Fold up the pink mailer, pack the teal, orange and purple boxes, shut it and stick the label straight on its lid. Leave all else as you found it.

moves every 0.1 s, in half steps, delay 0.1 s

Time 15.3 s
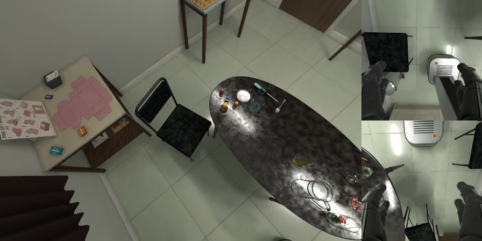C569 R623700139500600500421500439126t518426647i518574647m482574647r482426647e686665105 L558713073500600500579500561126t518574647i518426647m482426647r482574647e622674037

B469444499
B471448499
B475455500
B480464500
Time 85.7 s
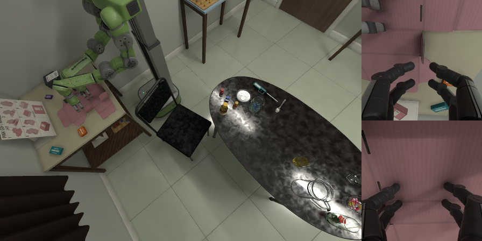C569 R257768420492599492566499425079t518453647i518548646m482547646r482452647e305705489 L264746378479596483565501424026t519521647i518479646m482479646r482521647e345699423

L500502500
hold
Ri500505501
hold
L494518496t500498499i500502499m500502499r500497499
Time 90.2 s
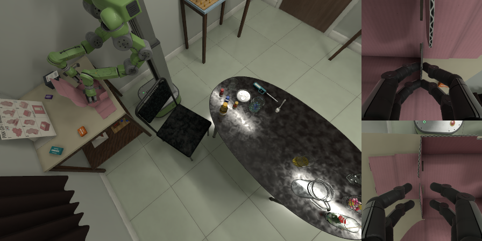C569 R252746445500600500566500425033t518475646i518524646m482523646r482477646e305699499 L282753394459584465565501424000t518506646i518493647m482494646r482503645e378717442

R503500503 Li499517491
Ri500501500r500499500 Li499517492
Li499517491
Lt501489495i498517491
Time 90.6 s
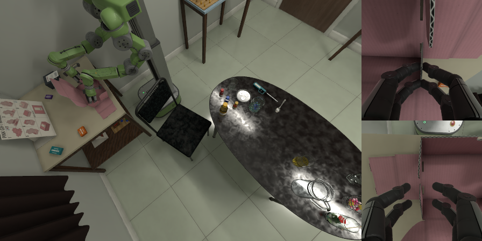C569 R252746445500600500566500425039t518472647i518528647m482528647r482472647e305699499 L282753394459584465565501424000t518506646i518493647m482494646r482503645e378717442

Li498517491
R503502501 Li498517492m500516492
R503524503 Lt500490495i498516492m500514493r500486493
R506548506 Lt500490496i498515493r500487494
R506560506 Li498515493m500514493
R503560503 Lt500491496i498515493r500488494
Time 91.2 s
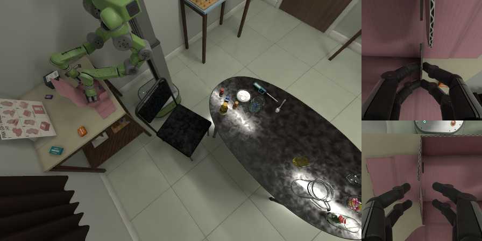C569 R252751445500600500566500425039t518472647i518528647m482528647r482473647e306701499 L282753394459584465565501424000t518506646i518493647m482494646r482503645e378717442

R501552502 Li498515493m500513494
R501540502 Li498515493
R503522501 Li498515493
Li498514493
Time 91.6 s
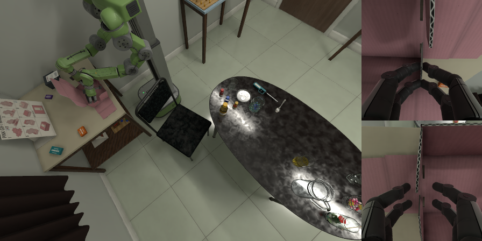C569 R253762446500600500566500425039t518472647i518528647m482528647r482473647e306707500 L282753394459584465565501424000t518506647i518492647m482494646r482503645e378717442

Li498514493
R500498500t500503500i500497500m500497500r500503500 Lt501491496i498514493r500488495
Rt500505500i500495500m500495500r500506500 Li498514493
Rt500505500i500495500m500495500 Li498514493
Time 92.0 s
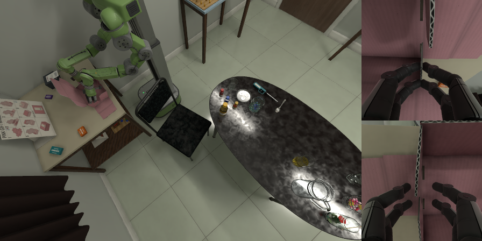C569 R253763446500600500566500425036t518474647i518526647m482527647r482474647e307707500 L282753395459584466565501424000t518506647i518492647m482494646r482503645e378717442

Rt500505500i500495500m500494500r500506500 Li498514493
Rt500505500i500495500m500494500r500506500 Li498514493
Rt500505500i500495500m500495500r500506500 Li498514493m500513494
Rt500505500i500495500m500494500r500506500 Li498514493
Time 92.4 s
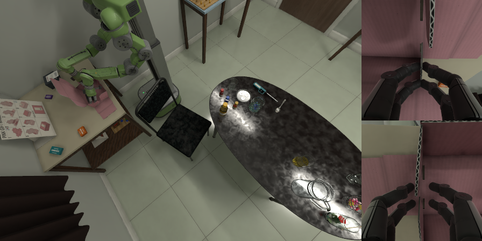C569 R253763446500600500566500425024t518480647i518520647m482520647r482481647e307707500 L282753394459584465565501424000t519506647i518492647m482494646r482503645e378717442

Rt500505500i500495500m500494500r500506500 Li498514493
Rt500505500i500494500m500494500r500506500 Li498514493
Rt500505500i500494500m500494500r500506500 Li498514493
Rt500505500i500494500m500494500r500506500 Li498514493
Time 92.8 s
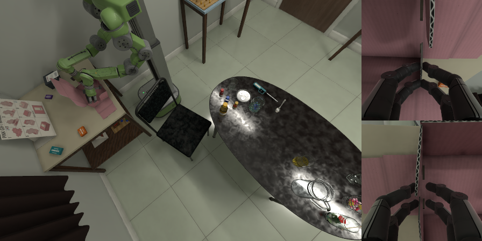C569 R253763446500600500566500425012t518486647i518514647m482513647r482488647e307707500 L282753394459584465565501424000t519506647i518492647m482494646r482503646e378717442

Rt500505500i500494500m500494500r500506500 Li498514493
Rt500505500i500494500m500494500r500506500 Li498514493
Rt500505500i500494500m500495500r500502500 Li498514493
Rt500502499i500496498m500495498r500505498 Li498514493
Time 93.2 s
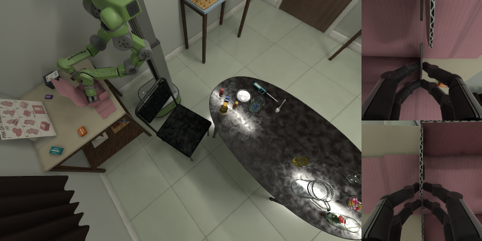C569 R253763446500600500566500425001t518492647i518509647m482509648r482492648e307707500 L282753395459584465565501424000t519506646i518492647m482494646r482503646e378717442

Rt500505497i500492496m500490495r500511495 Li498514493
Rt500508495i500487493m500486492r500516492 Li498514493
Li498514493
Rt500508496 Li498514493
Li498514494
Li498514493
Li498514493
Li498514493
Li498514493
Li498514493
Li498514493
R502500499 Li498514493
Li498514493
Lt500494497i499511496m500510496r500491496
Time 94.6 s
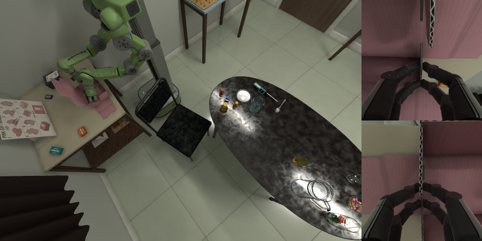C569 R253763446500600500566500425000t518493646i518507646m482507647r482493647e307707500 L282753394459584465565501424000t519506646i518492646m482494646r482503646e378717442

R501500502 Lt500498499i500504499m500503499r500497499
Lt500501500i500499500m500499500r500501500
Lt500501500i500499500m500498500r500502500
Lt500502500i500498499m500497500r500503500
Lt500502500i500498500r500503501
Lt500506500i500494500m500493500r500509501
Lt500511500i500490500m500487500r500516501
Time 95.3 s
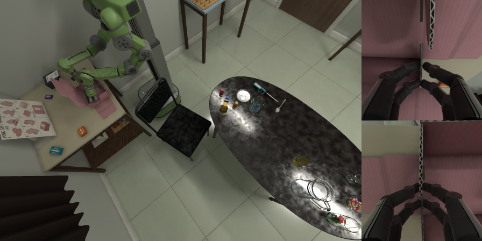C569 R253763446500600500566500425000t518493646i518507646m482507646r482493647e307707500 L282754395459585466565501424003t519509647i518489647m482491646r482505645e378717442

Lt500511500i500490500m500486500r500518500
Lm500492501r500511501
Li500497500m500497500r500504500
Lm500501500r500499500
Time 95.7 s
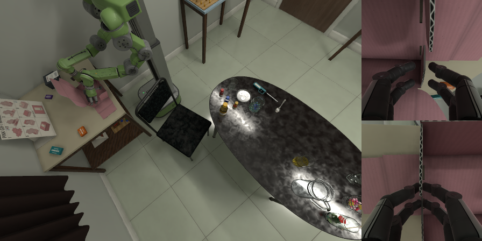C569 R253763446500600500566500425000t518493646i518507646m482507646r482494647e307707501 L282755395460585466565501424023t519519647i518481647m482479646r482520646e378717442

R502502499
R502508499504500505500
R504516499509500508500
R506522498512500511500
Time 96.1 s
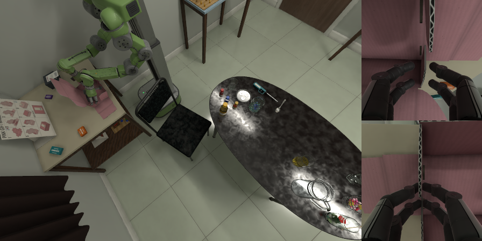C569 R253763446497600502566503425000t518493646i518507646m482507646r482494647e307708500 L282755395460585466565501424026t519521647i518479647m482479647r482521646e378717442

R506528498514500510500 L500492500
R504534499514500510500 L503456503503500495500
R504534499514500510500i500490495m500488495 L506422506506500492500
R504526501515500512500 L504436507
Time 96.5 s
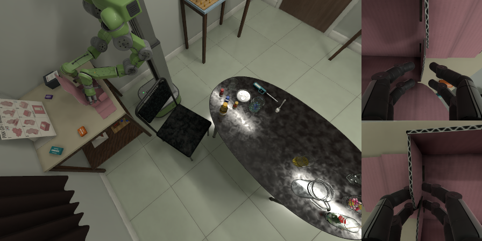C569 R253767445490599511565515425000t518492646i518506646m482507646r482493647e308709498 L283749395461586467565500424026t519521647i518479647m482479647r482521646e377716441

R504518501517500513500 L503474503
R505518503
hold
R502516506502500499500i500492497m500491497
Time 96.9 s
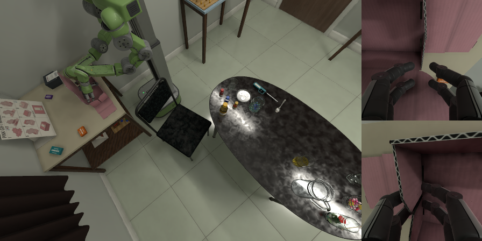C569 R253768444483597518563525427000t518492646i518506645m482506645r482492647e309710495 L283744395463587468565500424026t519521647i518479647m482479647r482521646e375712441

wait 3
L501498502
hold
hold
Rt501510496i500493498m500492498r500517492
hold
hold
Rt500518491i500482492m500481492r500528484 L482478527511500509500
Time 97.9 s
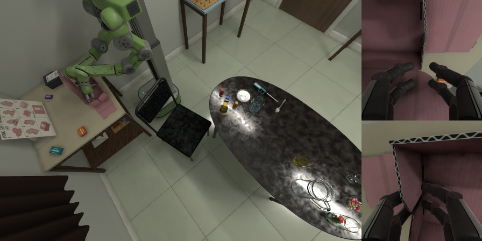C569 R253768444482597519563526427000t518492646i518506645m482506645r482492647e309710495 L283743396463587468565500424026t519521647i518479647m482479647r482521646e375712441

Rt500527483i500469481m500468480r500540471 L464458550522500520500
Rt500531479i500464475m500463474r500544464 L455450553523500524500
Rm500464475 L453456541522500522500
L451470510515500514500
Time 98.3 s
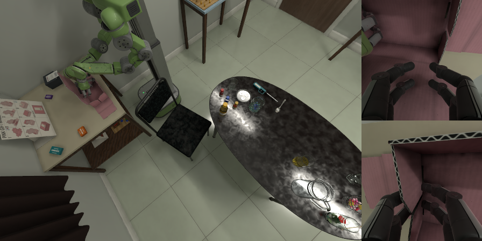C569 R253769444483597519563525427000t518493646i518505644m482505645r482492647e309710495 L277737403454586478565516425026t519521647i518479647m482479647r482521646e374710441

L451490480
L454504465
L459506465
L467508471
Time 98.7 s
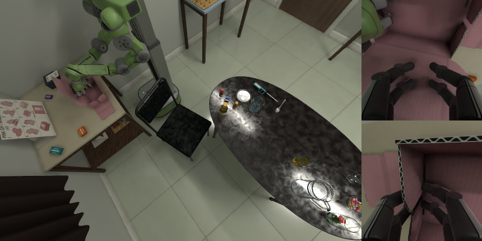C569 R253768444482597518563525427000t518493646i518505644m482504644r482492647e309710495 L267734402449584484563525427026t519521647i518479647m482479647r482521646e367708437

L475510477
Rm500465477 L487506485
L499502498
L523492520r500502501
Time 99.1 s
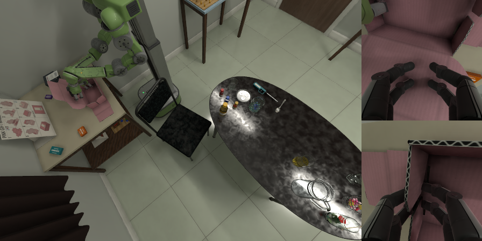C569 R253768444482597518563525427000t519493646i518505644m482504644r482492647e309710495 L262735397449584484563525427026t519521647i518479647m482478647r482520646e362707435

L546486542
L557490551
L559496545
Rt500530479i500465477 L566506508509504495500
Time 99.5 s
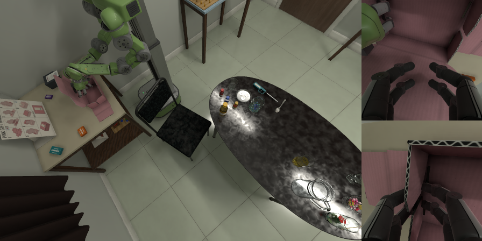C569 R253769444483597518563525427000t519493646i518505644m482505645r482493647e309710495 L271733405448584483563525427026t519521647i518479647m482479647r482521647e369709438

L577516466520506489500
Rr500545463 L582518443526508489500
L583520440526508489500
L582520441525508487500
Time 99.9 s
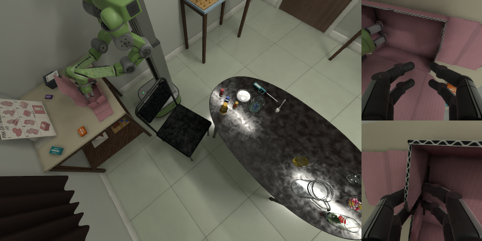C569 R253769444483597518563525427000t519493646i518505644m482505645r482493647e309710495 L287736398452588497562531428026t519521647i518479647m482479647r482521647e377708439

L580520442526508489500
L578524442530510494500
L576532443534512501500
L570534445536512507500
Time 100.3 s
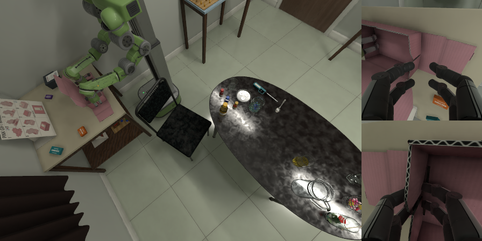C569 R253769444483597518563525427000t519493646i518505644m482505645r482493647e309710495 L303741386458589519559543431026t519521647i518479647m482479647r482521647e378705433

L563536449537510511500
L560538453537510511500
L557542456535510511500
Ri500466478m500466478 L542548469528508509500
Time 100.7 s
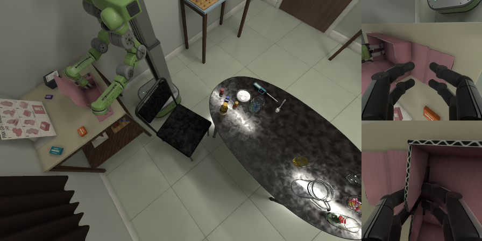C569 R253769444483597518563525427000t519493646i518505644m482505645r482493647e309710495 L317749376454576545549565441026t519521647i518479647m482479647r482522647e377702420

L526554483519504506500
L511548496509502503500
L501536504
Rt499530478r500545462 L497520505
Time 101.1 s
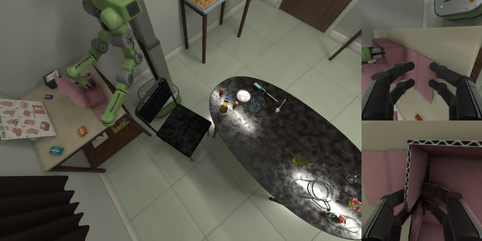C569 R253769444482597519563525427000t519493646i518505644m482505645r482493647e309710495 L322759372452567556544574449026t519521647i518479647m482479647r482522647e377704409

hold
hold
hold
L481484481500506500500
L465474463500512500500
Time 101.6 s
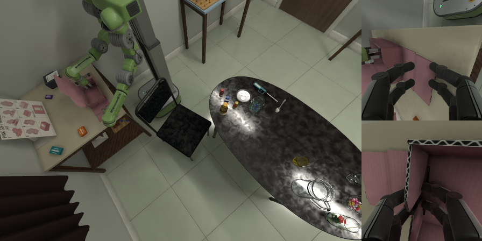C569 R253769444482597518563525427000t519493645i518505644m482505645r482493647e309710495 L321761373452568556544574449026t519521647i518479647m482479647r482522647e377705410

L463490460499514498500
L477520474499512498500
L485538492
L491542505
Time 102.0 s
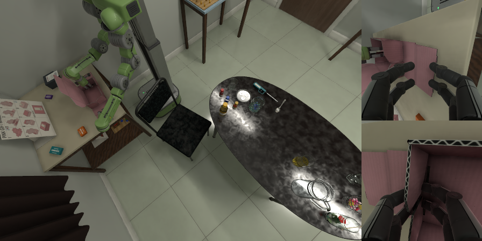C569 R253769444482597519563525427000t519493645i518505644m482505645r482493646e309710495 L316759366457568560540574446026t519521647i518479647m482479647r482522647e370701398

Ri500466479r500545461 L493530511
L494514513
L491506518r500501500
L487506523500500500500
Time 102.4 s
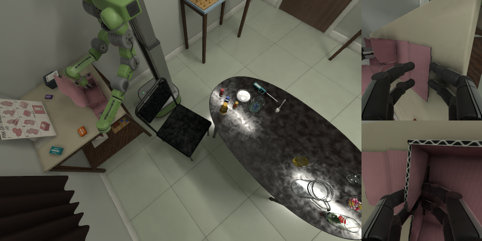C569 R253769444482597518563525427000t519493645i518505644m482505645r482493646e309710495 L314766367458568560539573444026t519521647i518479647m482479647r482519646e370705398

L490504520r500503501
Rt499531478m501467479
L494498513502500499500r500503501
L494490513499498498500
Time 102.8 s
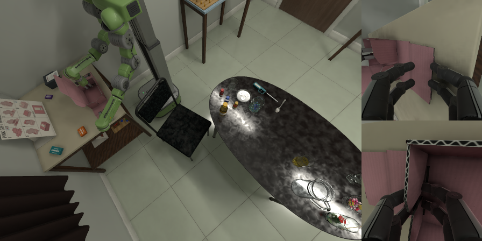C569 R253769444482597519563526427000t519493645i518505644m482505645r482493646e309710495 L313766368458569559539572443027t519522646i518479647m482479647r482520647e369705400

L491480516491498492500r500501500
L487472519481500487500t500495499r500499500
Ri501467480 L484466522475500483500t499493499
L484466527473500482500t499491498
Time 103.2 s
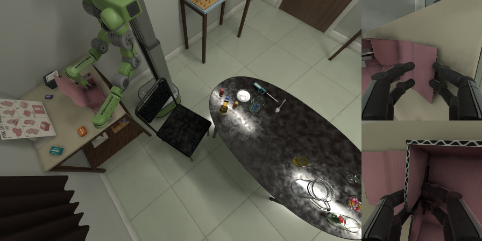C569 R253769444482597519563526427000t518493645i518505644m482505645r482493646e309710496 L312762370462576554543566438032t519527648i518479647m482479647r482522647e369705405

L483472525475498483500t499489498
L482480523481498487500t500488498
Ri501467480m501467480r500545460 L484486522484500489500t500487497
L483486525485500488500t500487497
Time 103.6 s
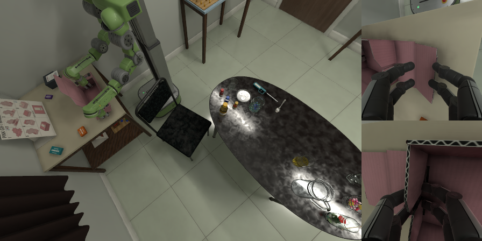C569 R253769445482597519563526427000t518493645i518505644m482505645r482493646e309710495 L310757373473588538551547428031t518526648i518479647m482479647r482521647e369704413

L480486528482500485500t500487496
L479486530480498485500t500487496
L483492525487498492500t500487496
L492498513t500492497i500497500m500496500r500503500
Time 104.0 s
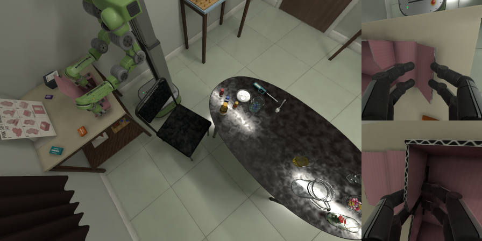C569 R253768445482597519563526427000t518493645i518505644m482505645r482493646e309710495 L308754375482595527554532422028t519523647i518479647m482479647r482521647e367703419

L512500485514500510500t500498499i500493500m500493500r500507500
L531502460527500518500t500502500
L537526447531498523500t500507502
L533554455528498522500t500509502
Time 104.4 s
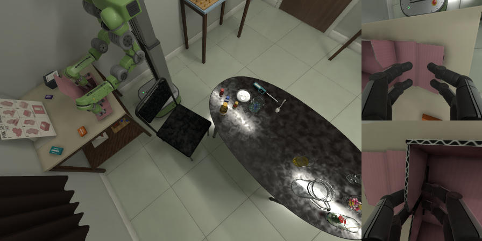C569 R253768445483597518563525427000t518493645i518506644m482505645r482493646e309710495 L309753373479593531553537424028t519518645i518474647m482474647r482526647e368701416

Rt500531477i501467481m501467480r500546459 L520566477520500516500
L505556496512500511500t500505501
L497534505506500504500t500502500
hold
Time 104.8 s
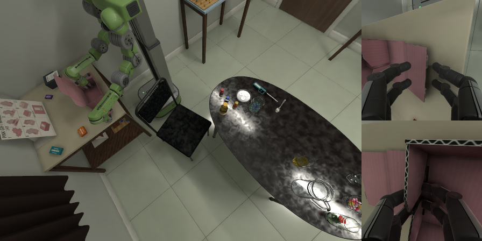C569 R253768445483597519563526427000t519493645i518506644m482505645r482493646e309710496 L313764368468583545548555432038t519527647i518472647m482472647r482528647e369705407

hold
Lt500501500e504526505
hold
hold
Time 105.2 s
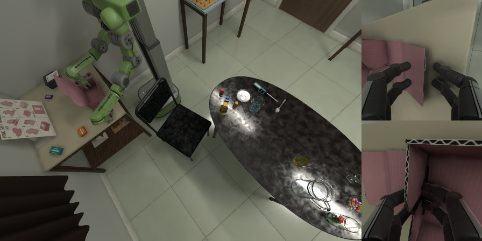C569 R253768445483597519563525427000t519493645i518506644m482505645r482493646e309710495 L313765368468583546548556432039t519527646i518472647m482472647r482528647e369707407

hold
L487500519
L478502535
Rt499531477i501468482m501468481r501546458 L481502532
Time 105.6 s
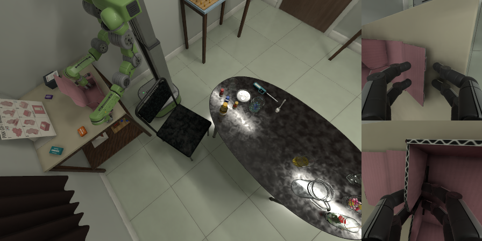C569 R253768445483597519563525427000t519493645i518506644m482505645r482493646e309710495 L312765369468583546548556432039t519527646i518472647m482472647r482528647e369708408

L492498513
L496490506t500501501
L496478506
L493466511
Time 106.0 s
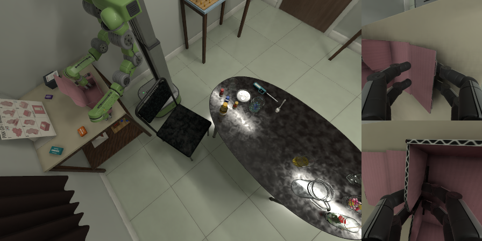C569 R253768445483597519563525427000t518493645i518506644m482505645r482493646e309710495 L310765373468583546548556432039t519528646i518472647m482472647r482528647e369708410

L487464519
L476492535
L464522550
L460534558505500503500t499499499
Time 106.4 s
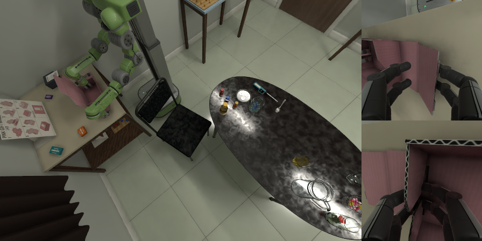C569 R253768445483597519563526427000t518493645i518506644m482505645r482493646e309710495 L307760377468583545548556432040t519529647i518472647m482472647r482528647e369706413

L463524553506500506500
L472504541508500506500
L479486532508500506500
L481466525t500498500
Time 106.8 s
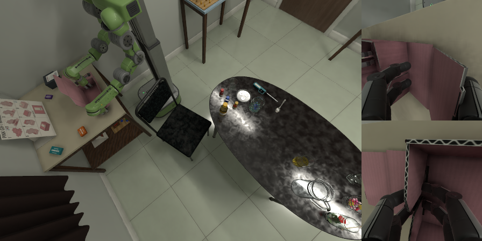C569 R253768445482597519563526427000t518493645i518506645m482505645r482493646e309710495 L300764387466580549546560434041t518529647i518472647m482472647r482529647e368710417

L482452523t501498500
L480450528t501497499r500499499
L477456533r500498499
L474464536
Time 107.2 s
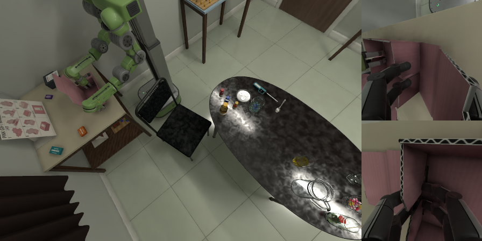C569 R253768444482597518563525427000t518493645i518506645m482505645r482493646e309710496 L297757391464579550545562436041t518529647i518472647m482472647r482529647e368707420

Rt500532476i501468482m501469482r501546457 L474472536t500497500
L480482528
Ri501469483m501469483 L488490515500500500500i500504499m500504499r500494499
L504474494494498496500t500492498i500510497m500511497r500487497
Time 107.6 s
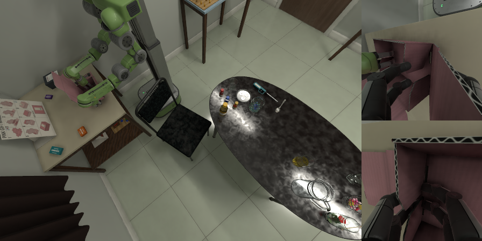C569 R253768444483597518563525427000t519493645i518505644m482505644r482493646e309710495 L292750398465579550546561435041t519530647i518473647m482472646r482530647e367705422

L517452475487498492500t500488496i500516495m500516495r500482495
Rt500529481i500462472m500462471r500542468 L533448453489500493500t500491497i500511497m500511497r500487496
L545452434t500495500i500505500m500504500r500492499
L556466422i500499502m500499502r500498501
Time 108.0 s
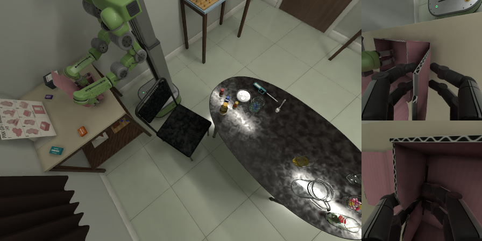C569 R253768444483597518563524426000t519493646i518505644m482505644r482493646e309710496 L295743394468584545549555432018t519520644i518485643m482486643r482519644e367700422

L559480419t500508503i500486504m500486504r500512504
Ri500464474m500463473 L556496422r500514503
L552508428503500501500t500507501r500514502
L546526436r500504500
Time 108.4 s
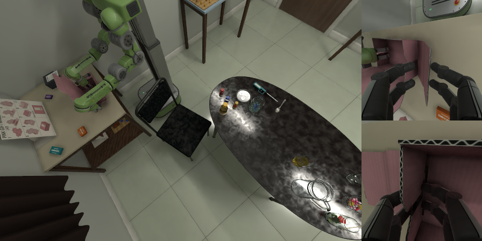C569 R253769444482597519563526427000t519493646i518505644m482504644r482493646e309710495 L307738377468583545548555432032t519525647i518477646m482477646r482526647e369694413

L542544444503500501500r500499499
L530562463503500501500r500497499
L515574482503500503500
L502570499503500503500
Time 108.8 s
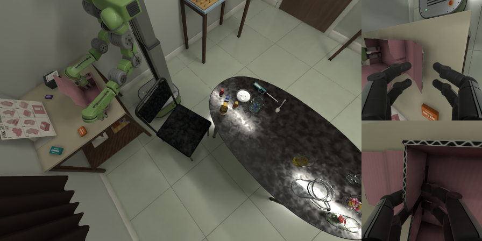C569 R253769444482597519563526427000t519493646i518505644m482504644r482492646e309710495 L315747365467581548547558434039t519528647i518473647m482473647r482529647e370697405

L496556506r500499500
L496532508
hold
Li500495501
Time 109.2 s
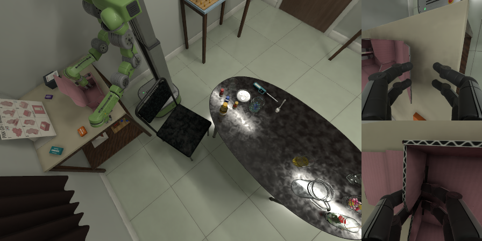C569 R253769444482597519563526427000t519493646i518505644m482504644r482492646e309710495 L315758365466580550546560435035t519528647i518476646m482473647r482528646e370703404

Li500494501
Re500502500 L497494505i500493501e501508504
L498462507495498497500i500492502
L497440509492498494500i500492502
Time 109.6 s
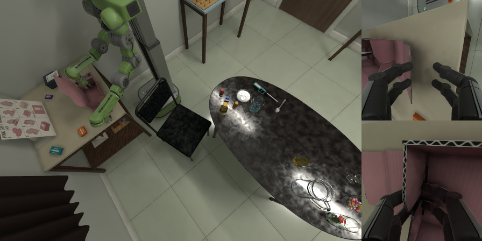C569 R253769444482597519563526427000t519493646i518505644m482504644r482493646e309710495 L315758365466580549546560435036t519528647i518476645m482473647r482528646e370704404

L488480521i500496501
L478540535i500501500
L465562552i500503499
L455544561
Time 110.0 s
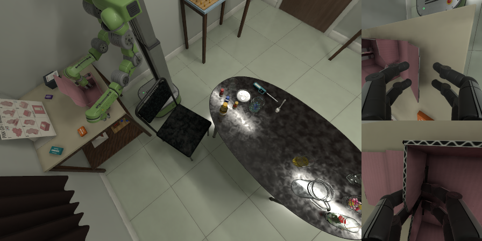C569 R253769444482597519563526427000t519493646i518505644m482504644r482493646e309710495 L313755369467583546548556433042t519528647i518469647m482473647r482528646e370704408

L457528561
L463518554i500501500
L464516550503500503500
L466516549506500504500
